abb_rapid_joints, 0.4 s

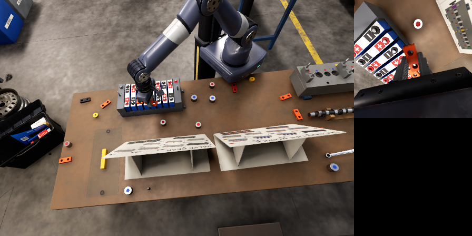R joints 91 49 63 0 68 -130, 51 -557 1013, 0 0 -100, 63 -77 0, 23. Torso joints 578. Base. Camera 526 -678 1756, -39 21 -90, 58 81 -7
MoveAbsJ [91.0,49.4,63.0,0.3,67.6,-130.3], vmax, fine, tool0;
g_MoveTo 23.1;
Set_torso [578.0];
Set_base [0.0,0.0,0.0];

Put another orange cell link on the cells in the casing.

MoveAbsJ [97.6,59.1,42.5,0.2,78.4,-150.9], vmax, fine, tool0;
g_MoveTo 0.0;
Set_base [-0.1,0.1,0.0];
